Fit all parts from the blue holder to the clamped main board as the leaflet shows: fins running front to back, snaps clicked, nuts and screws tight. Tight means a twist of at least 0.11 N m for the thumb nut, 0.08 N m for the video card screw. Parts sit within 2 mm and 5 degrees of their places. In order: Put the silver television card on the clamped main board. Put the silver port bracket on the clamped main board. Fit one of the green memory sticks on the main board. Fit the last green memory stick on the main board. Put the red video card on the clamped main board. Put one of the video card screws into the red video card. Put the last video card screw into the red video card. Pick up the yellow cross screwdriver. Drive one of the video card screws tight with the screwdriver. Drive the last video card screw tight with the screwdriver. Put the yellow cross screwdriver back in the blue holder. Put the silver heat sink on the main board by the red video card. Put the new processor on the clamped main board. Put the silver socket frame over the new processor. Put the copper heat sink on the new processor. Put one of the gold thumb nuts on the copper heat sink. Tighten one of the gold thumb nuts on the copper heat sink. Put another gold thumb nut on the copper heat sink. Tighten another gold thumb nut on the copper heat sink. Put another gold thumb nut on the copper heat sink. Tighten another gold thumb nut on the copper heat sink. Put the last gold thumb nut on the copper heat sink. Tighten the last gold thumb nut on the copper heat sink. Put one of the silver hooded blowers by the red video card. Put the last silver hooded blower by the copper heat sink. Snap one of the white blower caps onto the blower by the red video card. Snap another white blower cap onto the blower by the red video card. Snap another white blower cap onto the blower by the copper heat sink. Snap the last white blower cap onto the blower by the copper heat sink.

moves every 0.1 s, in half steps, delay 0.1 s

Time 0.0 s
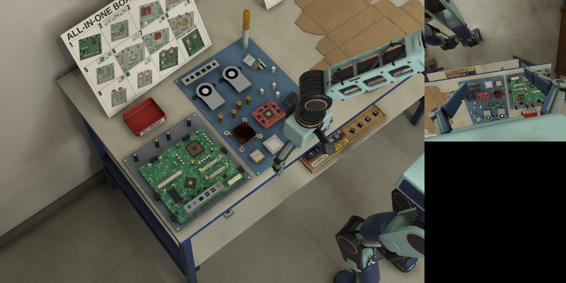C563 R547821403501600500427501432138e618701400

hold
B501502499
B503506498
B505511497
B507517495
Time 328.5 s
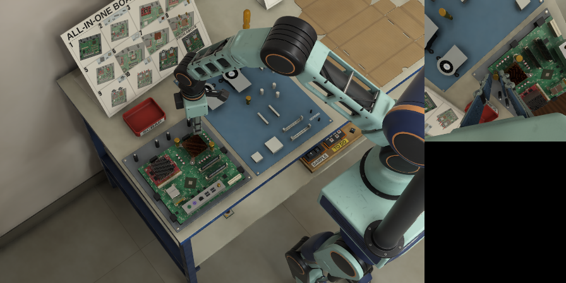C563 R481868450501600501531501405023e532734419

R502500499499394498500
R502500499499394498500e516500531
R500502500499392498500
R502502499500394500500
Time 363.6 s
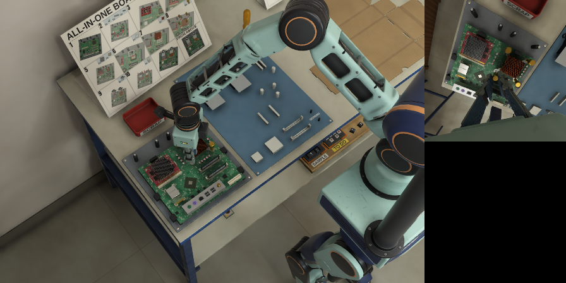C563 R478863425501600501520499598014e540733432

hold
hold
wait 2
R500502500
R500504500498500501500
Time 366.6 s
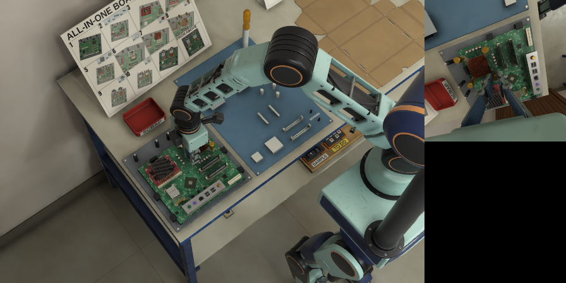C563 R479867425501600500546500411014e532731409

R498502504501606502500
R498502504501608502500
R496502505501610502500
R496502505501608502500
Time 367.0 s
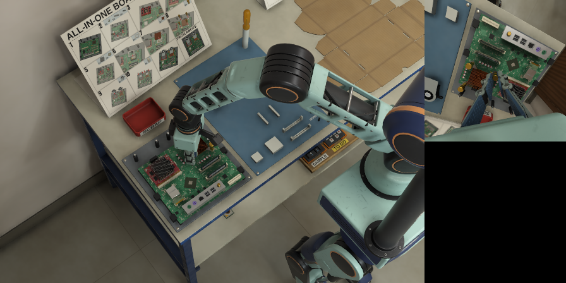C563 R479867425500600500467500406014e530731400

R496502505501606502500
R496502505501608502500
R496502505501610502500
R498502507501608502500e489518453
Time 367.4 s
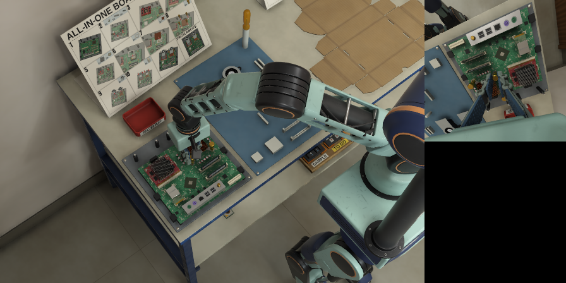C563 R479867424501600500409501458014e527733392

R498502507502608503500
R498502507502608503500
R498500507501606502500
R498500507501608502500
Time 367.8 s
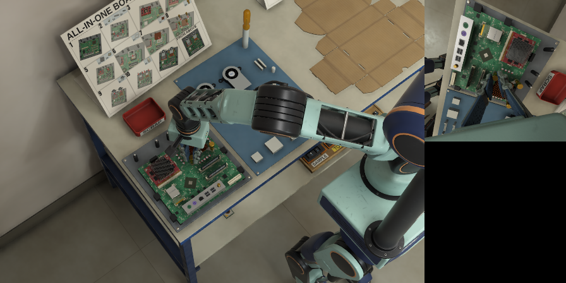C563 R478868424500600500407500537014e525737383

R498500507501608502500
R498500507501608502500
R498500507503608500500e491528459
R498500507503608500500
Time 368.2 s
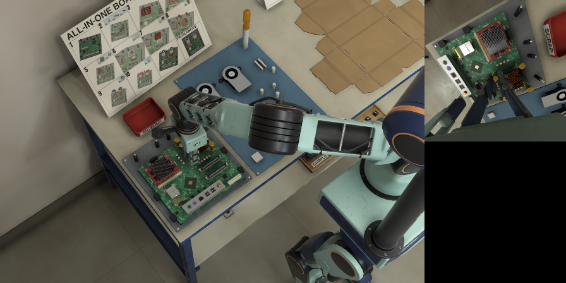C563 R478868424500600499463501593014e524741376

R498500507502608503500
R498500507502600503500e494528469
R498500507503562500500
R496500505503514500510
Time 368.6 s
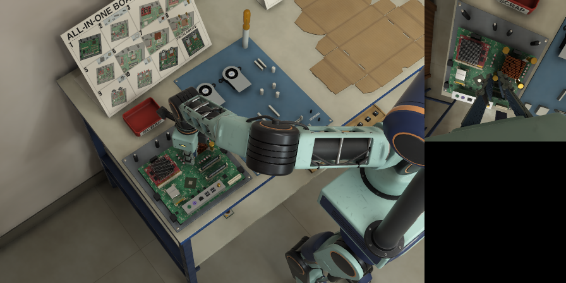C563 R478868425500600500536500593014e522747369

R496500505503458500508
R499500506502414499500
R500500500502392499500
R502500499502390499500e506476528
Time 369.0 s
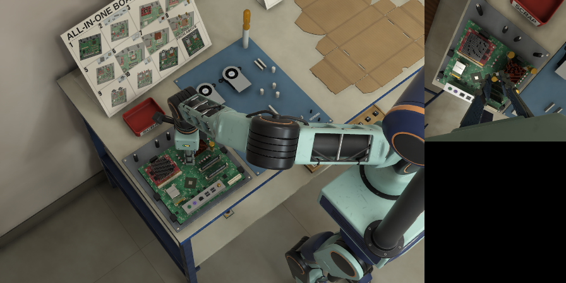C563 R478868425500600501496499600023e523745371

R503500500502392499500
R501500502500392497500
R500500500500390497500
R499500498499392498500e508480534
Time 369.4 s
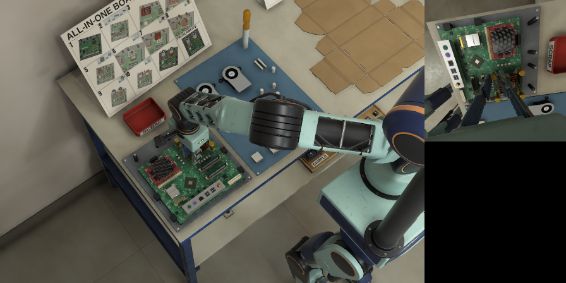C563 R478868425500600501424500565023e524740378

R500500500499392498500
R500500500502390499500
R502500499502390499500
R502500499499390498500
